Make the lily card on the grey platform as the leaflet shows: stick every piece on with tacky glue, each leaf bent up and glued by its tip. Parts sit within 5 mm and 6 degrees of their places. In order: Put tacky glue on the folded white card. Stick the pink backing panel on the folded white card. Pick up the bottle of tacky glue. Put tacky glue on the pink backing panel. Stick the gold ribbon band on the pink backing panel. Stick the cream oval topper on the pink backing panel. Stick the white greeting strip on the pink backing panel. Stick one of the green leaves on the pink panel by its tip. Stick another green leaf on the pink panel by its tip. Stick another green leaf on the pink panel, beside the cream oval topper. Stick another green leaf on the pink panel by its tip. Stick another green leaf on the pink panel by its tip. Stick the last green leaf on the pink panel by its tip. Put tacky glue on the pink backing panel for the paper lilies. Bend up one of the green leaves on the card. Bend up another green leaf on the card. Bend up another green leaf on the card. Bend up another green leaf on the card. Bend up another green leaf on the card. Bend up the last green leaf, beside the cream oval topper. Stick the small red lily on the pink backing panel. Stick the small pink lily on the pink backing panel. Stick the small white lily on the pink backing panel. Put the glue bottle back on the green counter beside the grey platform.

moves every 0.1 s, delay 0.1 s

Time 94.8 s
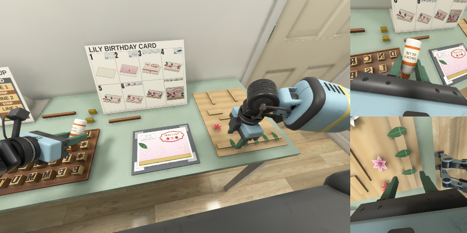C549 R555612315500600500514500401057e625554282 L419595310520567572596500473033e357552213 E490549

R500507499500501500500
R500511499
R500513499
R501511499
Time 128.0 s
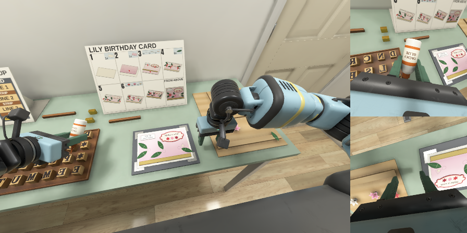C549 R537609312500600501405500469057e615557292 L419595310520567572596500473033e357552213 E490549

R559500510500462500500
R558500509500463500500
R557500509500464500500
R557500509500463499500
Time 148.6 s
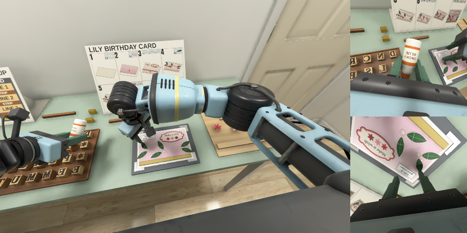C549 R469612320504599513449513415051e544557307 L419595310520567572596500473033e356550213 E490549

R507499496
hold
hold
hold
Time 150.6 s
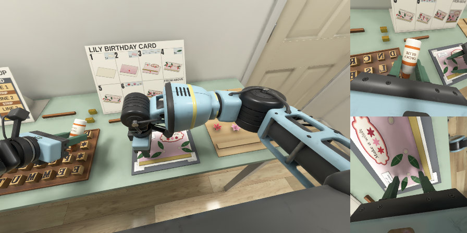C549 R472615308497600503503503400051e551561308 L419595310520567572596500473033e356550213 E490549

R499503500
R498507500
R499507499
R500506499500499500500
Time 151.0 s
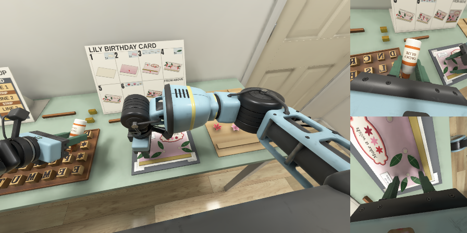C549 R472618308497600503503503400051e551562308 L419595310520567572596500473033e356550213 E490549

R500504500
hold
hold
hold
hold
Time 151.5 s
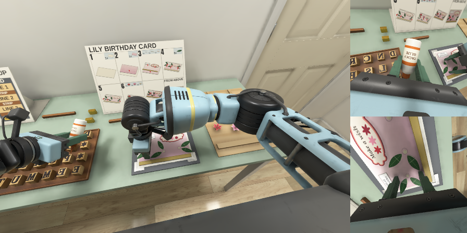C549 R472619308497600503504503400051e551562308 L419595310520567572596500473033e356550213 E490549

R500501500
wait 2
R502501500
R504500500
hold
R502501500
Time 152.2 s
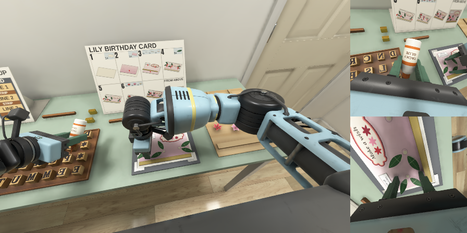C549 R473619308497600503504503400051e552562308 L419595310520567572596500473033e357550213 E490549

hold
hold
R501498500
R501496500
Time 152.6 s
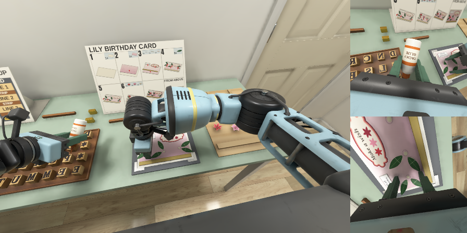C549 R473618308497600503504503400051e552562308 L419595310520567572596500473033e357550213 E490549

R501495500
R501495500
R499497499
R498500498
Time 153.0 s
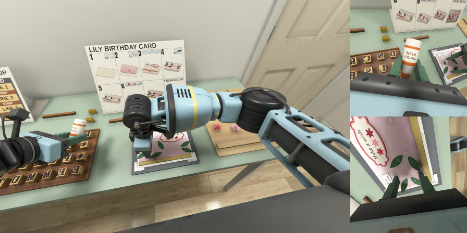C549 R473617308497600503504503400051e552561308 L419595310520567572596500473033e356550213 E490549

R498503498500500500500
R499504500
R502503501
R504500502
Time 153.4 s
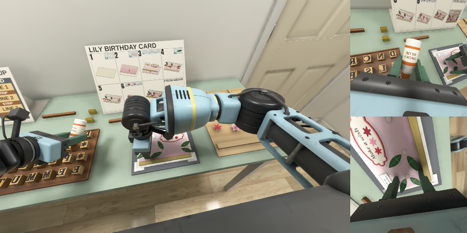C549 R473618307497600503504503400051e552562308 L419595310520567572596500473033e356550213 E490549

R504497502
R504495503
R504494503
R505493503
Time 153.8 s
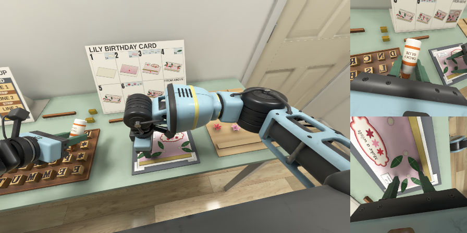C549 R474616308496600503504503400051e553561308 L419595310520567572596500473033e357550213 E490549

R505494503
R505494503
R506494503
R508495505
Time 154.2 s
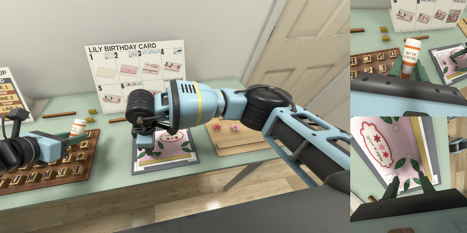C549 R476613309497600503504503400051e555559309 L419595310520567572596500473033e356550213 E490549

R510497506
R510499506
R506500503
R502500501
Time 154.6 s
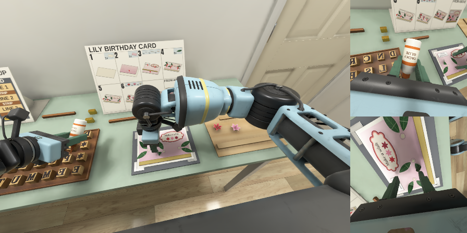C549 R480612311497600503504503400051e559559309 L419595310520567572596500473033e356550213 E490549

hold
hold
R500495500
R498491498500497500497
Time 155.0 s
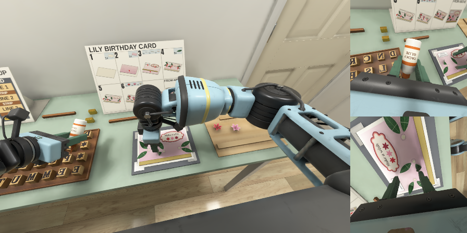C549 R480612312497600503504503400051e559559309 L419595310520567572596500473033e356550213 E490549

R492490490499489499500
R484492482498481498500
R476498473494470497497
R472505465490463495500
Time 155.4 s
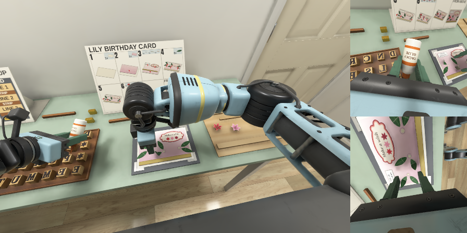C549 R473609304499600498533498406045e551557309 L419595310520567572596500473033e356550213 E490549

R475510467488466494497
R481512474488473494500
R489512485492484496497
R496510494497494499500
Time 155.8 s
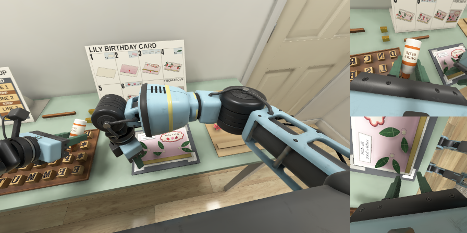C549 R465613293511598484566481428039e536559305 L419595310520567572596500473033e357550213 E490549

R499506498499499500497
R500502500
hold
hold
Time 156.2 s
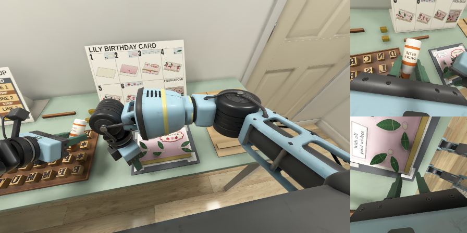C549 R464615292512598483567480429036e536560304 L419595310520567572596500473033e357550213 E490549

R500500500
R500501500
R500504500
R500507500
R499507499
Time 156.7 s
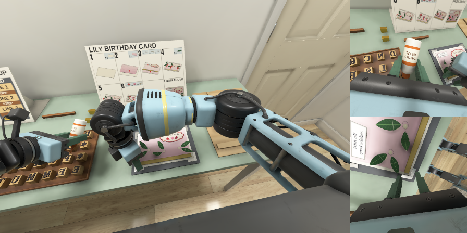C549 R464617292512598483567480429036e536561304 L419595310520567572596500473033e356550213 E490549

R499505499
R500502500
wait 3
R502500502
R504500504
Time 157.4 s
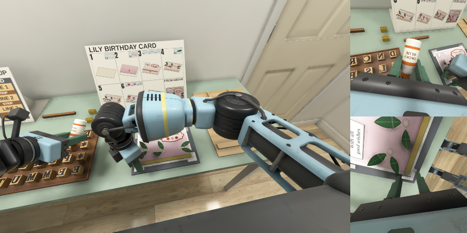C549 R464618292511598483567480429036e536562304 L419595310520567572596500473033e356550213 E490549

hold
hold
R501500500
hold
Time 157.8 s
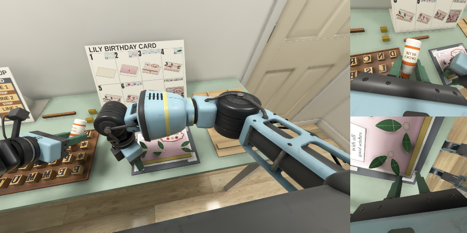C549 R465618293511598483567480429036e537562304 L419595310520567572596500473033e357550213 E490549

hold
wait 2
R501499501
R501497501
R501495500
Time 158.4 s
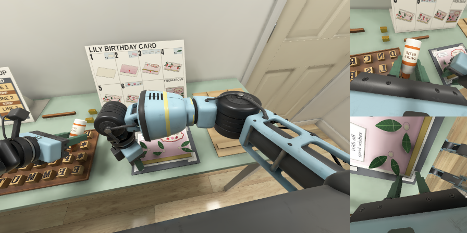C549 R465617293511598483567480429036e537561304 L419595310520567572596500473033e357550213 E490549

R501494500
R499497499
R497501497
hold
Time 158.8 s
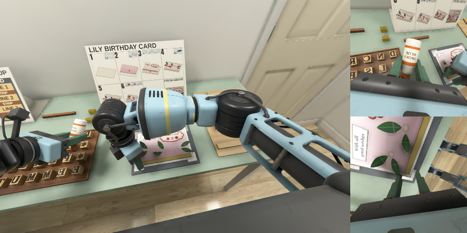C549 R465616293511598483567480429036e536561304 L419595310520567572596500473033e356550213 E490549

R499502499
R502502502
R503501503
R503497503
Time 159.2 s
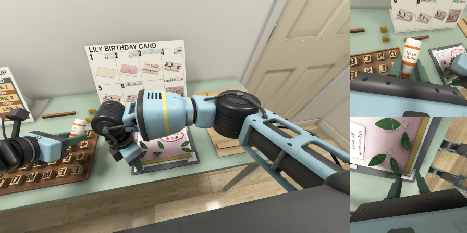C549 R465617293512598483567480429036e536561304 L419595310520567572596500473033e356550213 E490549

R502494502
R502493502
R503493502
R503494503
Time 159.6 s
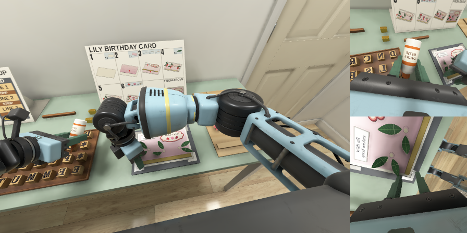C549 R466614294511598483567480429036e537560305 L419595310520567572596500473033e356550213 E490549

R504495504
R506495505
R508495507
R509497508
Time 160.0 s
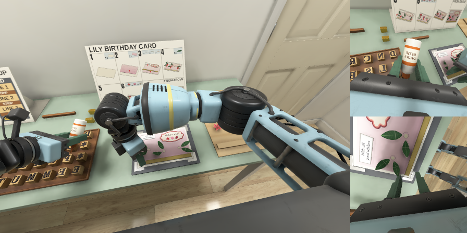C549 R468612296511598483567480429036e540558306 L419595310520567572596500473033e356550213 E490549

R509499509
R506499506
hold
R500500500
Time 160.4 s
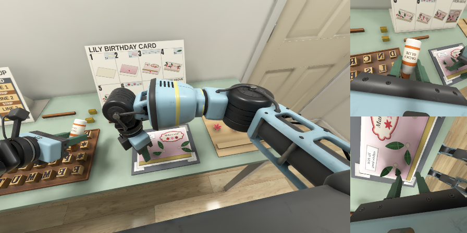C549 R471611299511598483567480429036e542558307 L419595310520567572596500473033e356550213 E490549

hold
R500500500
R500496500
R503492500501501501500
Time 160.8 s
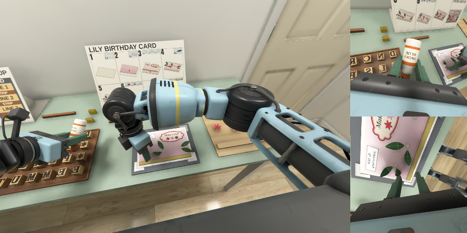C549 R471611299512598483567480429036e542558307 L419595310520567572596500473033e356550213 E490549

R516491502505505503500
R533492504509510505500
R551497506511516506500
R564503507509521505500
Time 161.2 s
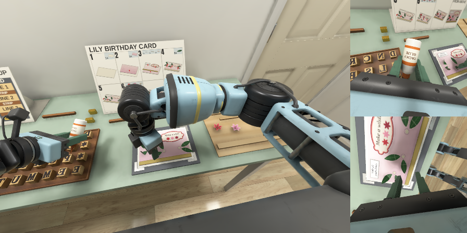C549 R485607300503600494556494418036e560556310 L419595310520567572596500473033e357550213 E490549

R569506504502522500500
R566506501494520496500
R556509500489517494500
R544511499488514494500
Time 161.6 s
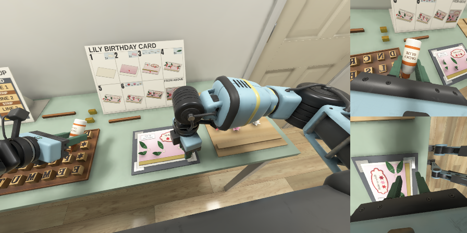C549 R513611302504599489529488405036e588558306 L419595310520567572596500473033e356550213 E490549

R527512500492508496500
R512511500497503498500
hold
R500502500
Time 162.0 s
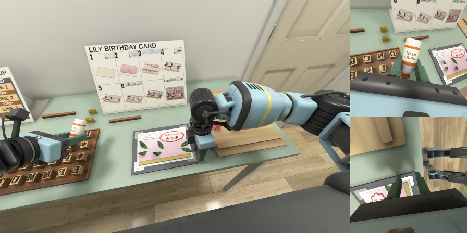C549 R520615301506598481521480404036e594560303 L419595310520567572596500473033e356550213 E490549

hold
R500500500499500500500
hold
hold
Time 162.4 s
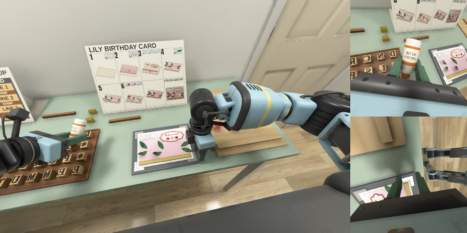C549 R520615301506598481521480404036e594560303 L419595310520567572596500473033e356550213 E490549

R499503500
R499506500500501500500
R499507499
R499506499
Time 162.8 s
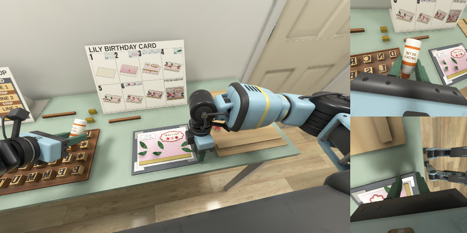C549 R520617301506598480520480404036e594561303 L419595310520567572596500473033e356550213 E490549

R499504500
hold
hold
R498500500
R496500499
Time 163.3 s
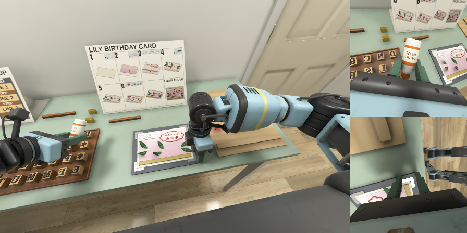C549 R520618301506598481520480404036e593562303 L419595310520567572596500473033e356550213 E490549

hold
R499500500
hold
hold
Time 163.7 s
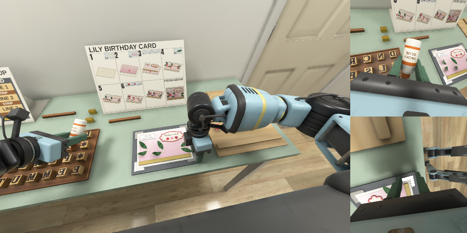C549 R519618301506598481520480404036e592562303 L419595310520567572596500473033e356550213 E490549

R499500500e500496501
hold
hold
hold
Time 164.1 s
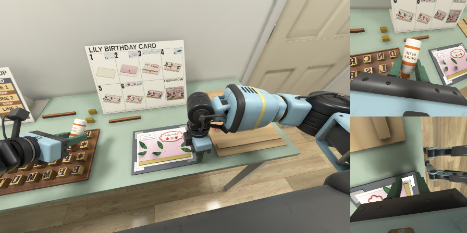C549 R519618301506598481520480404036e592561304 L419595310520567572596500473033e356550213 E490549

R499498500
R499497500
R499495500
R499495500
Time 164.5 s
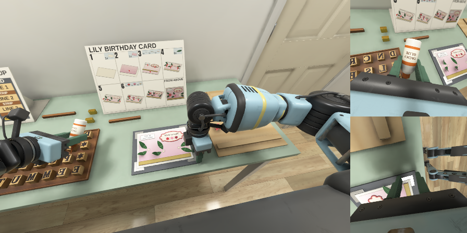C549 R519617301506598480520480404036e592561304 L419595310520567572596500473033e356550213 E490549

R501497500
R503500499
R502502499
R501504499
